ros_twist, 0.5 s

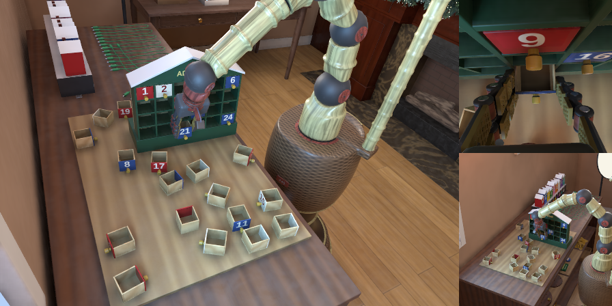R 522 -240 105, -16 -40 -91, -93 36 1, 50. Camera 1095 444 778, -58 -48 -65, -70 70 11

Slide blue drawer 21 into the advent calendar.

twist: {linear: {x: 0.005, y: 0.019, z: -0.001}, angular: {x: 0.00, y: 0.00, z: 0.00}}
gripper: {position: 0.059}
